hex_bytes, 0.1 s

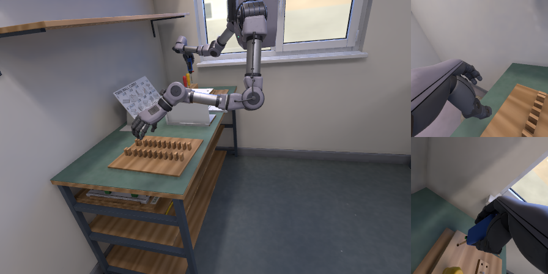R -194 352 2032, 0 100 1, 27 -1 96, 34, tips 0 19 122, 22 65 125, 5 71 126, -13 76 122, -31 63 109. L -309 403 866, -42 90 14, 72 24 65, 65, tips 15 -6 124, 24 -87 125, 5 -87 125, -14 -86 122, -36 -87 109. Base. Camera 1417, -5 47 88, 99 11 0

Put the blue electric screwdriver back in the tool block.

803802847800800800CD9800800800800800800800800800800800800800800800800800800800800800520800800800800800800800800800800800800800800800800800800
